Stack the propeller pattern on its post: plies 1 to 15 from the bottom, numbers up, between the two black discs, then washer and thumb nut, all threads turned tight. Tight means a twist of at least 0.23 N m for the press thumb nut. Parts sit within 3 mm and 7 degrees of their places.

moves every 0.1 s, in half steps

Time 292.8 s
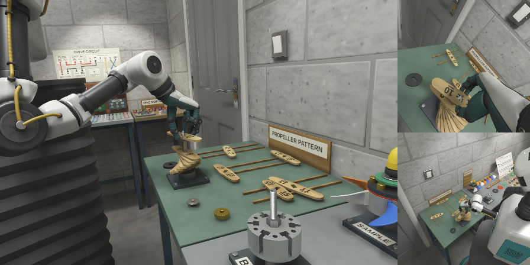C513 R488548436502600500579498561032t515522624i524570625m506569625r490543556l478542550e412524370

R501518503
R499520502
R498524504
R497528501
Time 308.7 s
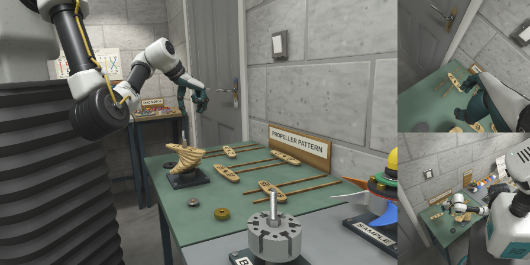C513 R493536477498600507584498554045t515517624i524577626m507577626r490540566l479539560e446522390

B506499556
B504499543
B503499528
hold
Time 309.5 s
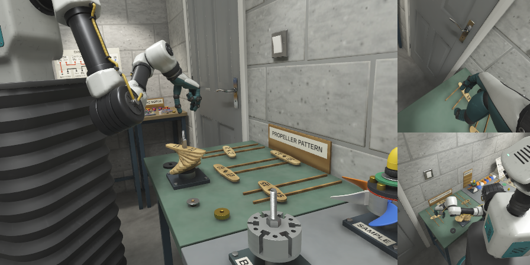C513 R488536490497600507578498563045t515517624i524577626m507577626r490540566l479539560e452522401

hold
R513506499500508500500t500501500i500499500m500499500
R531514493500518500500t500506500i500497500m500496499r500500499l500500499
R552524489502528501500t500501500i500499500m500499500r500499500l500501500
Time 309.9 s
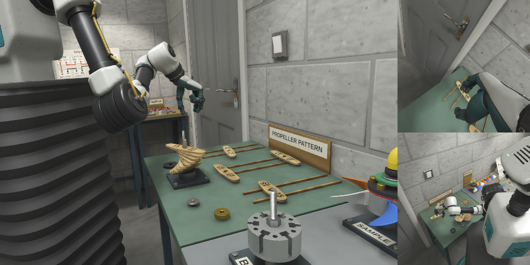C513 R491537490497600507581498559043t515518624i524575626m506576625r490540566l479539560e455521399

R562528487502536501500m500499500l500501500
R569532485501540503500l500500501
R571532486501540503500l500499500
R571532486504540502500r500501500
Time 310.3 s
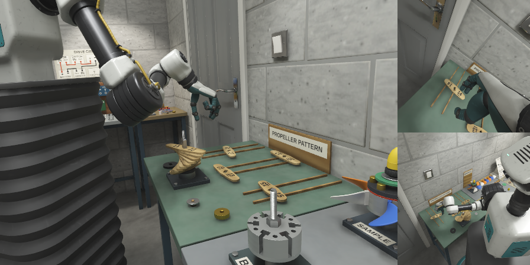C513 R506545487497600510594499534042t515518624i524575626m507575625r490540566l479539560e464516397

R573534487504540500500
R575534486503542499500
R578536485502542501500
R578536485502542501500
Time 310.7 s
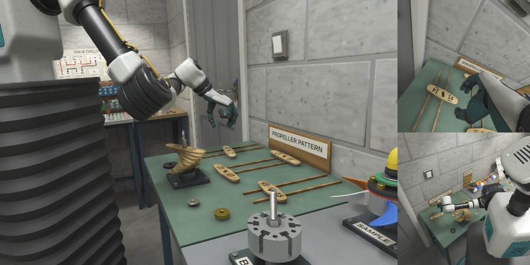C513 R521552484499599512600500507042t515518624i524575626m507575625r490540566l479539560e469514399

R578536485502540501500
R578536485503540499500
R580538484503540499500
R580538484501540498500
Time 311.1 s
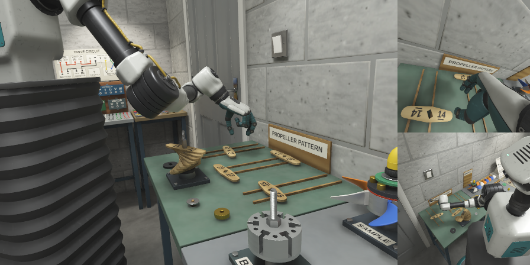C513 R537560480503599514598500480042t515518624i524575626m507575625r490540566l479539560e473513405

R582538485501540498500
R582540485503540499500
R585542483503540499500
R585540483503540499500
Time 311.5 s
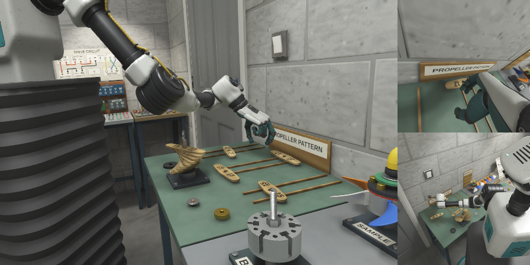C513 R554568477506599514589501454042t515518624i524575626m507575625r490540566l479539560e476513417

R582538485501540498500
R564528488502534496500
R542520492501526498500
R522508494501514498500
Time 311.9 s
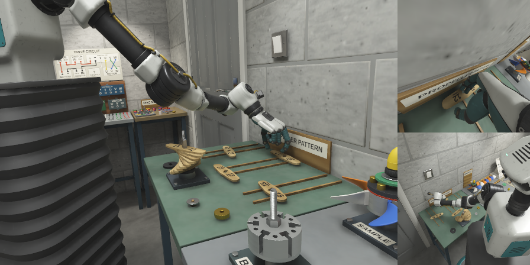C513 R566574475510599513578501437042t515518624i524575626m507575625r490540566l479539560e478510433

R508500497501506498500
hold
hold
hold
hold
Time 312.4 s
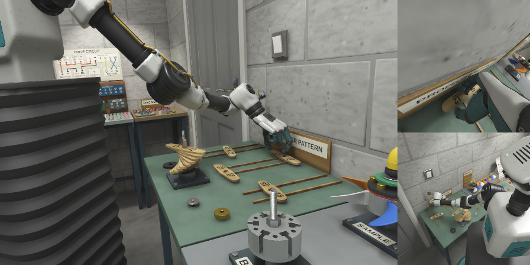C513 R567574475511599513577500436042t515518624i524575626m507575625r490540566l479539560e479510435

hold
R496494498
hold
R497494497
hold
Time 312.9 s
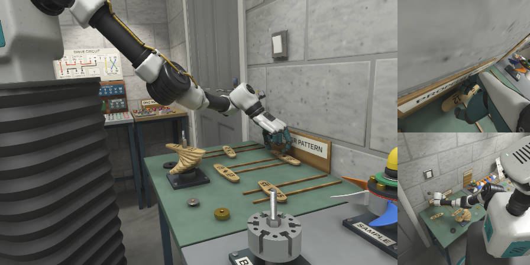C513 R567574475511599513577500436042t515518624i524575626m507575625r490540566l479539560e479510435

hold
R499500497498500499500
R499502493
R498506495
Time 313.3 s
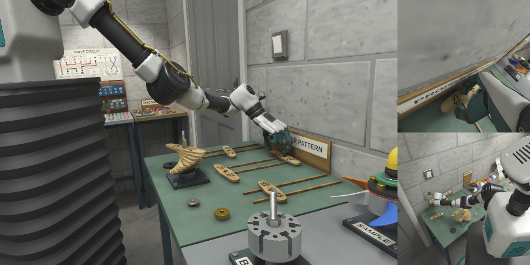C513 R567575474511599513577500436042t515518624i524575626m507575625r490540566l479539560e479510435

R497506497
R498508499
R498510499
R497508501
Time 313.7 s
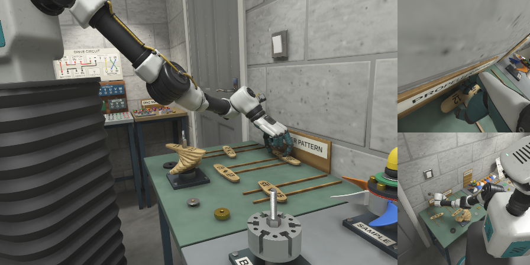C513 R567577474511599513577500436042t515518624i524575625m506575625r490540566l479539560e478510436

R496504500
R488504497
R481502494
R473502491
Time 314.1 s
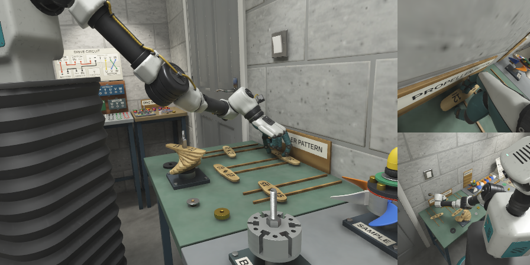C513 R565577473512599512577499436043t515518624i524576625m507575625r490540566l479539560e478511435

R472502490
R472502490
R471502492i499499500
R471502492
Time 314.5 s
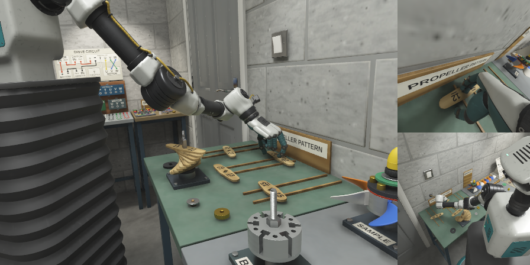C513 R561577472512599513577499436043t515518624i524576626m507575625r490540566l479539560e476513430

R474502494
R481500494
R489498495i499498499
R494490498m499500499
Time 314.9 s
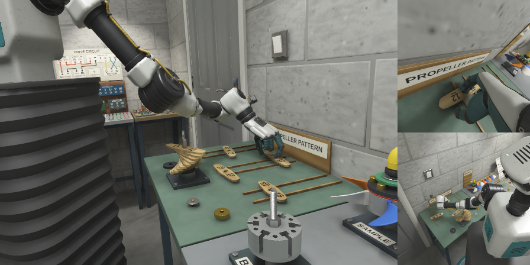C513 R558577471512599513577499436043t515518624i524576625m507575625r490540566l479539560e475514426

R497484501
R497482501
Ri501501501m500500501
hold
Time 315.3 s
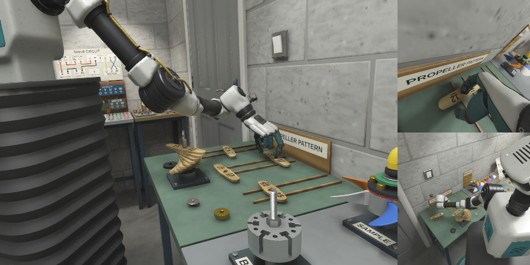C513 R558576471511599513577500436042t515518624i523574625m506575625r490540566l479539560e475514425

hold
hold
R502494496499494502500t500499500i500502500m500502500
R505492493497484501500
R506490490497474503500i500501500
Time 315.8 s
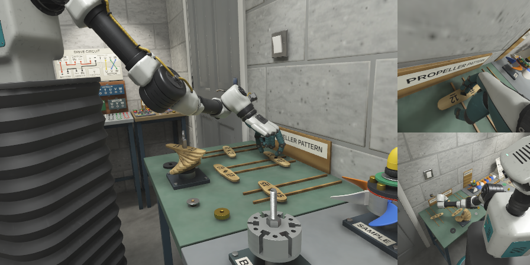C513 R559575470509599512581500441045t515517624i524577626m506577626r490540566l479539560e476513424

R506490490495466502500
R506490492495462502500
R506492492495462502500
R503494493494462504500
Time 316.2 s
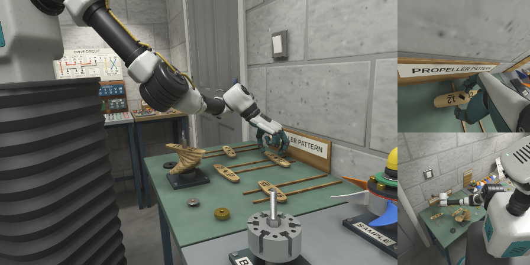C513 R560574468505599510593500462045t515517624i524577626m506577626r490540566l479539560e478511416

R502494494492462503500
R502494494493460501500
R505494493494460500500
R506496492494462500500
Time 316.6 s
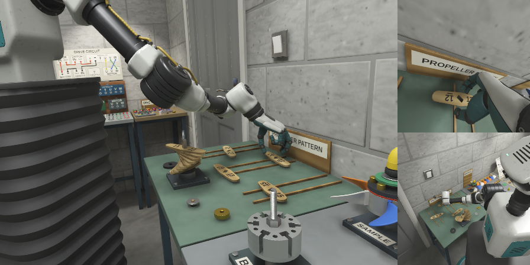C513 R561574467501600506599499488045t515517624i524577626m506577626r490540566l479539560e480508409

R506498492493462501500
R506500490493462501500
R508502490494462500500
R506504490494468498500
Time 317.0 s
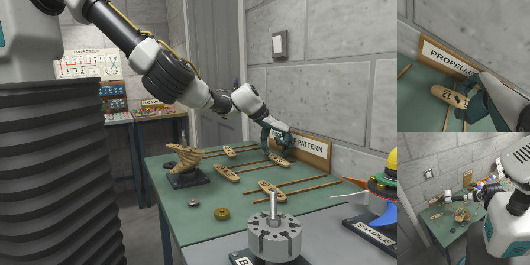C513 R563575465500600501599500514045t515517624i524577626m506577626r490540566l479539560e483505405

R505504493496476498500
hold
R498500499
R497498501500500500500
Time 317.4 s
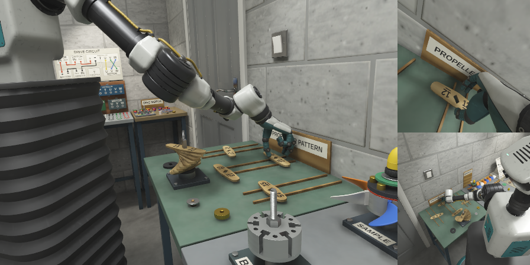C513 R563576464500600500598500522045t515517624i524577626m506577626r490540566l479539560e483504404

hold
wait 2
R497504501
R497510501500498500500
R497512501
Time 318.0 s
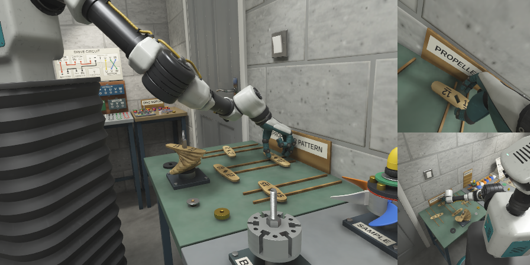C513 R563576464500600500598500522045t515517624i524577626m506577626r490540566l479539560e483505404

R497510501
R497508501
R497506501t500505500i500494500m500494500
R497502501
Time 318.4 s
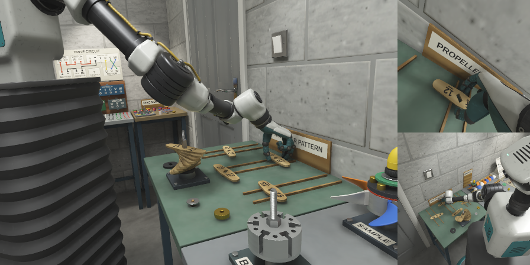C513 R563579464500600500597500523043t515518624i524575626m506576626r490540566l479539560e482506406

Ri500494500m500494500
R497498501t500504500i500494500m500494500
Rt500499500i500499500m500494500
Ri500498499m500499499
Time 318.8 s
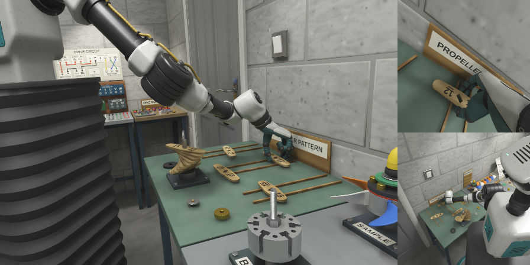C513 R563579464500600500597500523034t515520624i524570626m506569626r490540566l479539560e482507406

Rt501507499i499496499m500498499r500500499
R498498499t501516497i499492498m500495498r500500497l501500498
R495488502500496500500t502520495i499491498m500493497
R487472510500490500500t501518496m500492497r500500497l501501497
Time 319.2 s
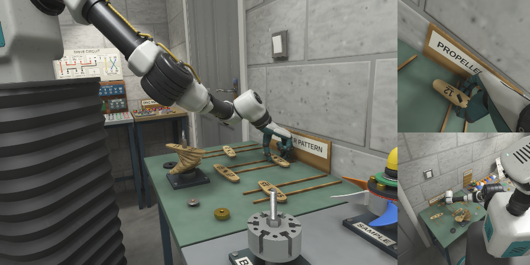C513 R563580464500600500597500523032t515522624i524569625m506569625r490540564l479539559e482506406

R476448522498480499500i499490498r500500497
R463426537498468499500l501500497
R457414547500460500500t502518496r500500497l500500498
R455412555500458500500
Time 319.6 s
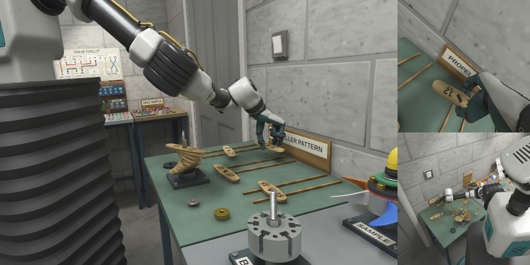C513 R558570469501600500593500538032t515522624i524569626m506568625r490540561l480539555e486499398

R459414563499458502500r500500497l500500498
R462416571499458502500
R466416577500456500500r499501498l500501498
R467418584500456500500
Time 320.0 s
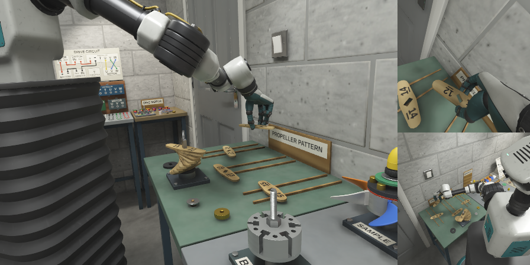C513 R551554481501600499578500562032t515522624i524569626m506568625r491540558l479539553e493490397

R469426580500460500500
R473438569502468501500r500501499l500501499
R481460546500478500500
R489480521
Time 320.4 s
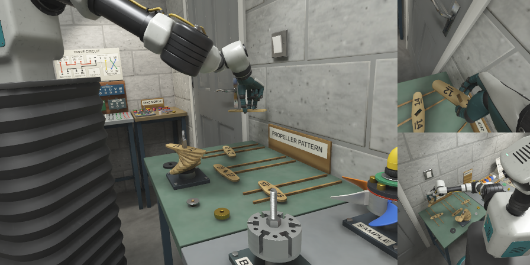C513 R545540496501600500560500580032t515522624i524569626m506568625r490542557l478541552e495491404

R495492507r500501499l500501499
hold
hold
B500501499
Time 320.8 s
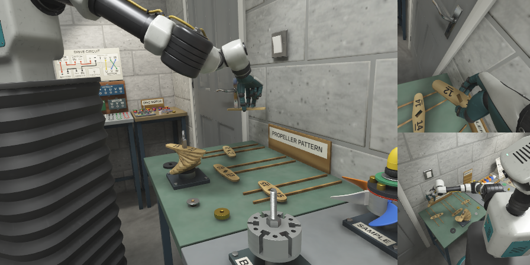C513 R545539497501600499559500581032t515522624i524569626m506568625r490542556l478542551e494492405

B497505492
B493514479
B488525463
B483534448
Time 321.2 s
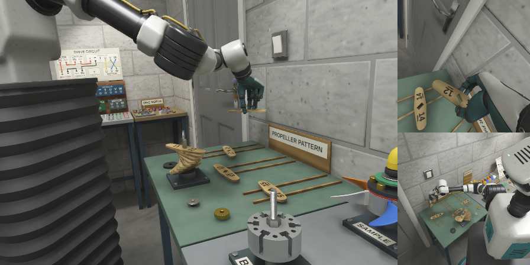C513 R544540488500600499563500578032t515522624i524569626m506568625r490542556l478542551e487491398

B480542437
B478547429
B477550425
B477550424
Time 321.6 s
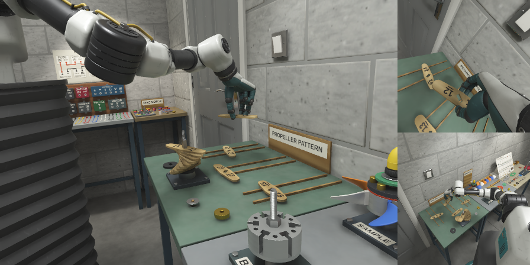C513 R531539458501600499575500566032t515522624i524569626m506568625r490542556l478542551e457492377

B478548429
B481543436
B483536446
B487526460
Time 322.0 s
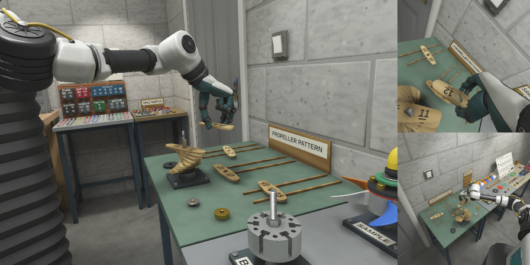C513 R510539425501600499587499548032t515522624i524569626m506568625r490542556l478542551e426492363

B492516476
B497506490
hold
hold
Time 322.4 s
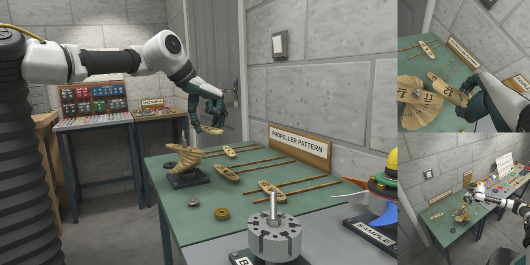C513 R505540418501600499590500544032t515522624i524569626m506568625r490542556l478542551e418492361

hold
hold
R490492504500500500500
hold
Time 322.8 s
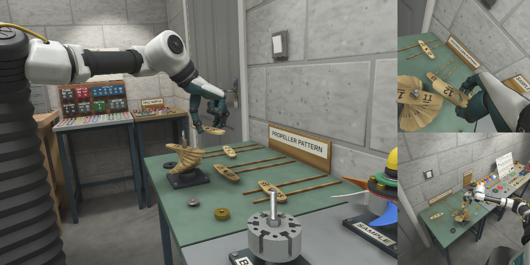C513 R505539418501600499590500545032t515522624i524569626m506568625r490542556l478542551e418491360

hold
hold
hold
hold
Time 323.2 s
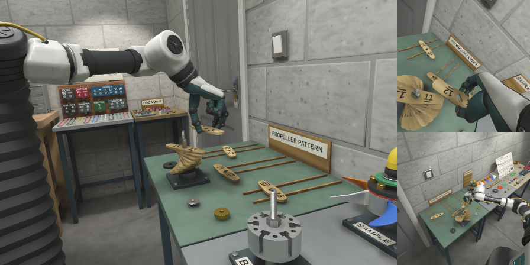C513 R505540418500600499590500545032t515522624i524569626m506568625r490542556l478542551e418491360

R490492513500494500500
R481488525500486500500
R470484535503476499500
R466486540503470499500t503518496i498489497m500493498r500501500
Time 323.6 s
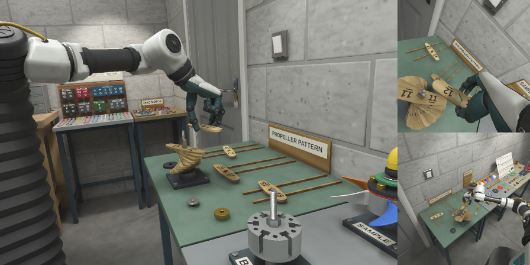C513 R503539421500600499587500550032t515522624i524569626m506568625r490542556l478542551e418491359

R461488540504466500500
R461494540504464500500
R460502539503464499500
R458508543502464501500
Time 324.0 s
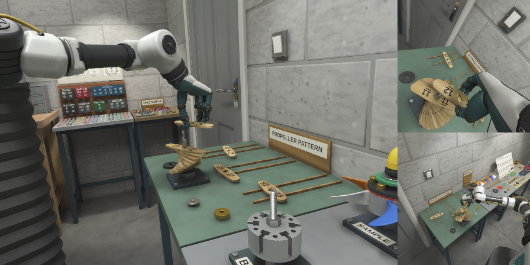C513 R495538430501600502571498570032t516522624i524569625m506568625r490543556l478542551e418489358

R461512542502470501500
R467512536502478501500
R477510523502488501500
hold
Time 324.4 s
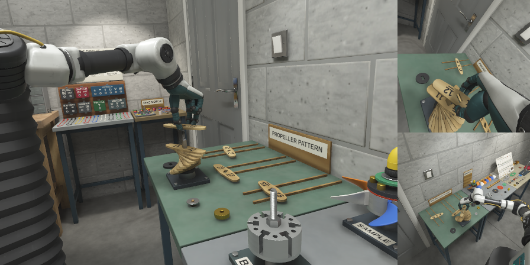C513 R489540436500600503560498580032t516522624i524569625m506568625r490543556l478542551e416494361

hold
Rt501518496
hold
hold
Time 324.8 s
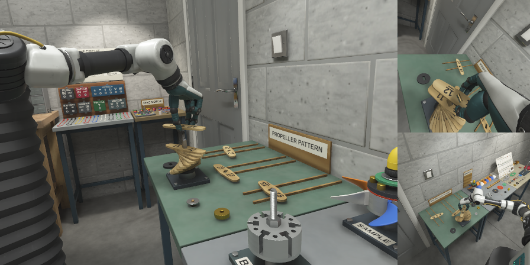C513 R489540436500600504559497581032t515522624i524569625m506568625r490543556l478542551e416494361

R499504502499496502500
R498510504498492504500
R498514504
R497514503
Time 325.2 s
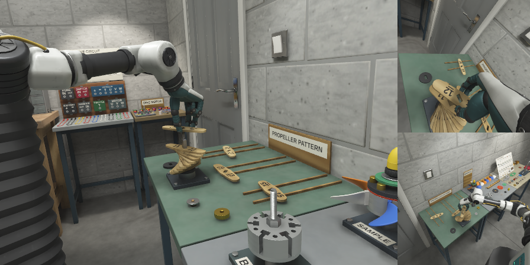C513 R489542437498600503556499583032t515522624i524569625m506568625r490543556l478542551e416496363

R497522501
R497530501
R498530504
R499522502
